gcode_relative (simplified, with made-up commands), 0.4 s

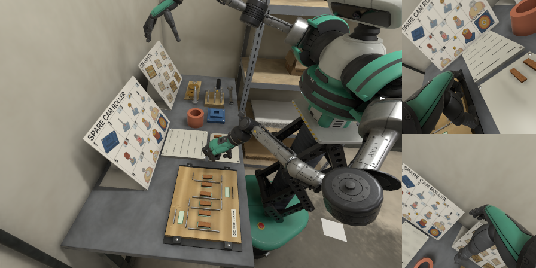R 655 -159 432, -3 1 -100, 100 0 -3, 96, tips 15 -12 123, 21 106 124, 4 106 125, -13 107 122, -28 104 102. L 426 114 49, -3 1 -100, -100 8 3, 30, tips 16 -16 107, 16 -78 108, 6 -44 74, -10 -41 66, -21 -39 60. Base. Camera 506 624 657, -1 -73 -68, -100 -1 3

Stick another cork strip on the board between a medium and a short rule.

T2 G91 G1 X-8.8 Y-87.5 Z-0.9 A-0.2 B-1.3 C0.1 S30.5
